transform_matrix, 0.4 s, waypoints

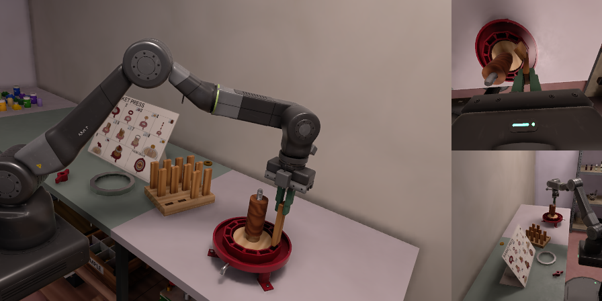R 454 -539 211, -1 0 -100, -1 -100 0, 11. Base. Camera -235 -815 643, 76 52 -38, 60 -79 11
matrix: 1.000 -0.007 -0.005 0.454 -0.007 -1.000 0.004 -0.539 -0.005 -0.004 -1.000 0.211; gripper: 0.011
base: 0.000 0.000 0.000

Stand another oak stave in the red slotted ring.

matrix: 1.000 0.002 -0.001 0.455 0.002 -1.000 -0.003 -0.538 -0.001 0.003 -1.000 0.203; gripper: 0.000
